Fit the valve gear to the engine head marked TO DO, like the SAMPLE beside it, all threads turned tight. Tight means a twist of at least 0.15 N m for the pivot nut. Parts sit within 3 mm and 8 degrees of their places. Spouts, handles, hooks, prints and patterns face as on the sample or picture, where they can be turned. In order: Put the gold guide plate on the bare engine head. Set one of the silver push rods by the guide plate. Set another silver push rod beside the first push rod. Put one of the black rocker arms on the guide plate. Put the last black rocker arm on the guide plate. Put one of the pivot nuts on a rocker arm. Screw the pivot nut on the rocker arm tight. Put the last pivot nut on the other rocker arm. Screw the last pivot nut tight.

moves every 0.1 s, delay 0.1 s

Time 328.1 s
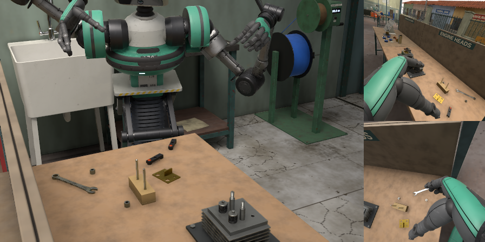C522 R423569571558568454419542459096t515488623i521606624m504606625r487607622l472604602e350538656 L541579595422555469478523595096t515512623i521394624m504394625r487393622l472396602e564635670

hold
B500502499
B501507496
B502514492
B503521488
B503528485
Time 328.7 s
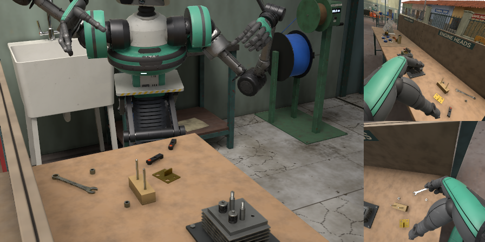C522 R425569572557567453418542461096t515488623i521606624m504606625r487607622l472604602e354538658 L543579594422555471480523595096t515512623i521394624m504394625r487393622l472396602e568635668

B504535481
B505542477
B506547473
B507552471
B508557468
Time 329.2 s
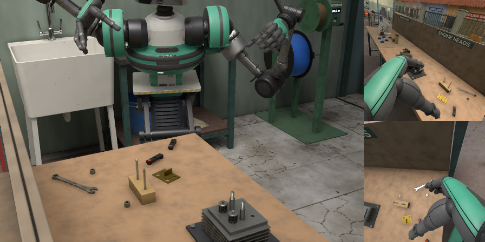C522 R437569576553567448415542468096t515488623i521606624m504606625r487607622l472604602e374538668 L557579588420555477488523597096t515512623i521394624m504394625r487393622l472396602e587635660

B508561466
B509564464
B509567463
B510569461
B510570460
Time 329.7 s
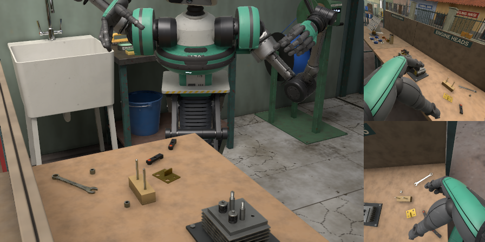C522 R455569581546567442412542479096t515488623i521606624m504606625r487607622l472604602e404538680 L576579577417555488501523597096t515512623i521394624m504394625r487393622l472396602e615635644

B510571460
B510571461
B510570461
B510567462
B509565464
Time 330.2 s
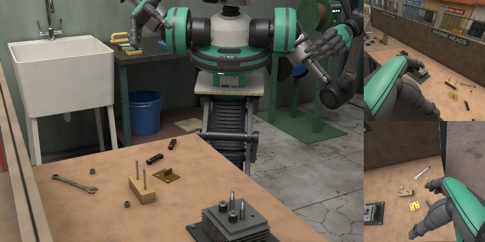C522 R476569582537568436409542492096t515488623i521606624m504606625r487607622l472604602e438538688 L595579562416555499514523596096t515512623i521394624m504394625r487393622l472396602e642635623

B508562466
B508558468
B507553470
B506548473
B505543476
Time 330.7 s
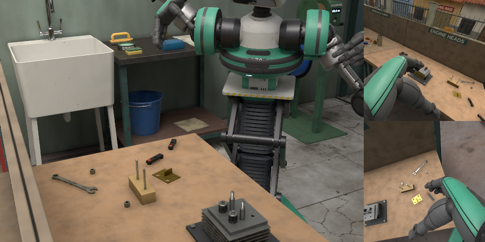C522 R492569581530568433409542502096t515488623i521606624m504606625r487607622l472604602e467538690 L608579548417555509525523594096t515512623i521394624m504394625r487393622l472396602e662635603

B505537479
B504530483
B503523487
B502516491
B501509495
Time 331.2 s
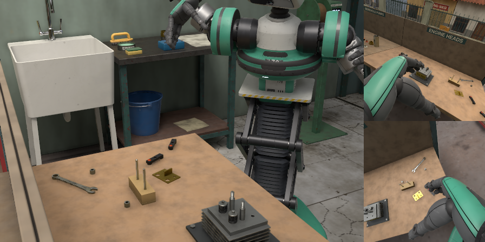C522 R500569580526568431409542507096t515488623i521606624m504606625r487607622l472604602e481538690 L614579540417555514530523593096t515512623i521394624m504394625r487393622l472396602e671635592

B501504498
B503503498
B507506494
B512511491
B517516488
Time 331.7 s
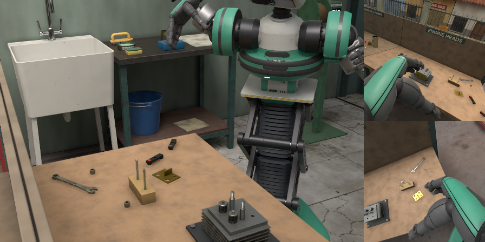C522 R500569579525567430410542508096t515488623i521606624m504606625r487607622l472604602e483538689 L613579537418555515532523592096t515512623i521394624m504394625r487393622l472396602e672635588

R502500497 B521520485
B525523481
B529526479
B532529477
B535531474
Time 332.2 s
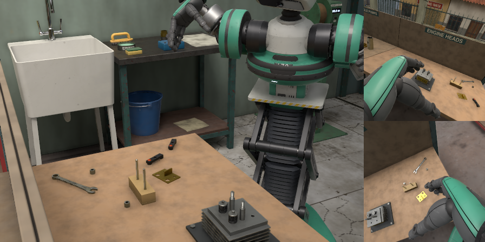C522 R501569569520567429410542514096t515488623i521606624m504606625r487607622l472604602e491538679 L611579519419555520538523590096t515512623i521394624m504394625r487393622l472396602e673635566

B538534472
B541536470
B543539469
B545540467
B546541466
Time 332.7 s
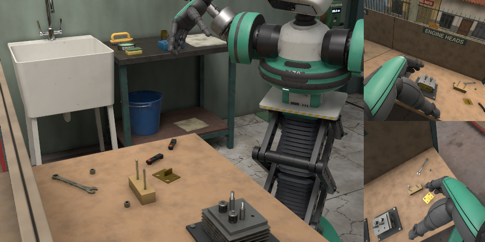C522 R501569552512567427412542524096t515488623i521606624m504606625r487607622l472604602e503538664 L605579492422555529547523585096t515512623i521394624m504394625r487393622l472396602e671635532

B547542465
B548543465
B549543465
B549542465
B548542466
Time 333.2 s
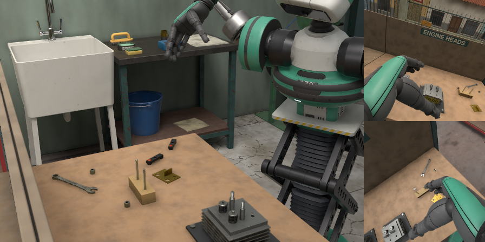C522 R498569536504568426416542534096t515488623i521606624m504606625r487607622l472604602e512538648 L595579464425555537556523579096t515512623i521394624m504394625r487393622l472396602e666635500

B546542466
B545540467
B543538468
B541537470
B539535472
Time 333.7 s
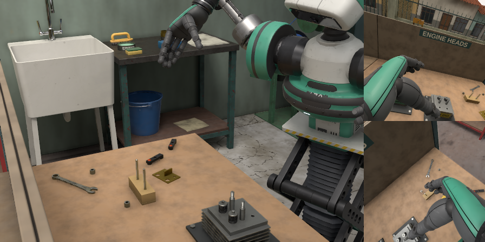C522 R493569517495568426421542544096t515488623i521606624m504606625r487607622l472604602e522538625 L580579433431555547566523572096t515512623i521394624m504394625r487393622l472396602e654635457

B536532474
B533529476
B529527478
B525523481
B521519485
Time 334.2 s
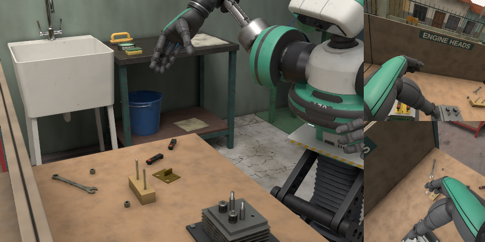C522 R488569505489568427424542551096t515488623i521606624m504606625r487607622l472604602e526538611 L568579414435555552572522566096t515512623i521394624m504394625r487393622l472396602e644635432

B517516488
B513512490
B508508493
B504504497
hold
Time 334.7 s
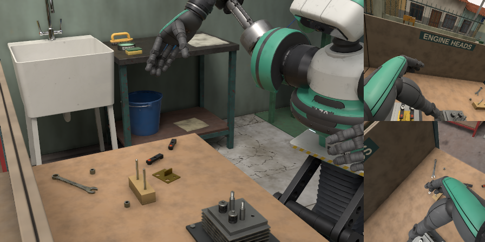C522 R486569501487568428426542553096t515488623i521606624m504606625r487607622l472604602e527538605 L563579408436555554574522564096t515512623i521394624m504394625r487393622l472396602e639635423

hold
hold
hold
hold
hold
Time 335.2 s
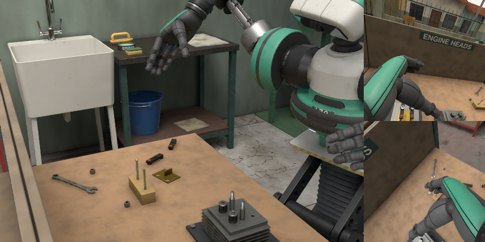C522 R487569501486568428426542553096t515488623i521606624m504606625r487607622l472604602e527538605 L563579408436555554574523564096t515512623i521394624m504394625r487393622l472396602e640635423

hold
hold
Rm500497500
Ri498500500m500480498r500487501l500497502
Ri496500500m501453483r500460494l502476507
Ri495500500m502445459r502440468l506444494
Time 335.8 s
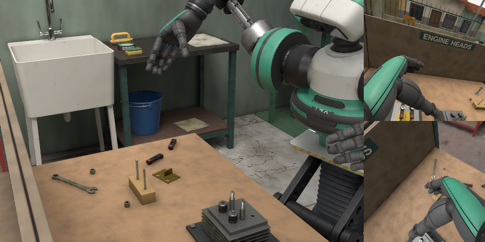C522 R487569501486568428426542553090t515488623i519605624m504580621r487588622l472596606e527538605 L563579408436555554574523564096t515512623i521394624m504394625r487393622l472396602e640635423

Rm502463455r503451451l507440465
Ri498500500m501486469r503478455l504465454
Rl501493468
Rl500501487
Rr500500497
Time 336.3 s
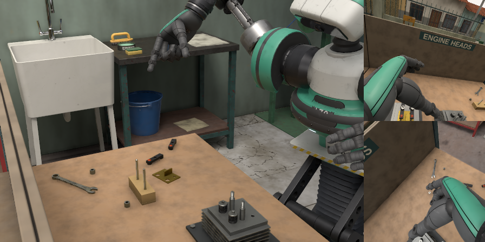C522 R487569501486568428426542553072t515488623i515605624m506543575r490540568l478539563e527538605 L563579408436555554574523564096t515512623i521394624m504394625r487393622l472396602e640635423

R500502501501498500500l501500497 L499502501498501500500
R499505503502494500500t500501500i500499500 L497506501496503499500
R497510505504488499500t500506502i500494502 L493513502491505499500
R496516508507482498500t500511501i500489501 L489520503487508498500
R495522510509476499500t500515501i500485501 L485527504482511498500
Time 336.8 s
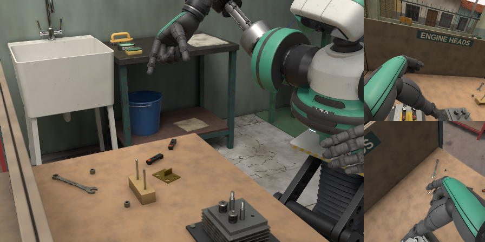C522 R486573503498572430419540543062t515494625i515599626m506543575r490540566l479539560e524543608 L561584409441562552578528556096t515512623i521394624m504394625r487393622l472396602e640636424

R494525511511471499500i500489500 L483532505479513497500
R494527511512469500500t500510500i500490500 L482534506478513497500
R495527511512468502500t500512500i500488500 L482534506477513497500
R496528511512468503500t500512500i500489500 L482535506477514497500
R497527510511468504500t500510500i500489500 L483535506477514497500
